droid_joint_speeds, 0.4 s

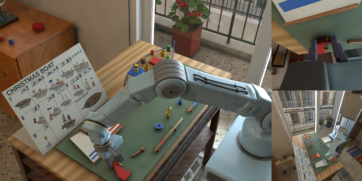R joints -43 59 -11 81 5 64 5, 494 364 33, -26 0 -97, -2 -100 1, 32. Torso joints 574. Base. Camera -31 942 1054, 44 -62 -65, -82 -57 0

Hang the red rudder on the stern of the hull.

[-0.05, -0.20, -0.08, 0.17, -0.02, -0.15, 0.05, 0.71, 0.000, 0.000, 0.000, 0.000]
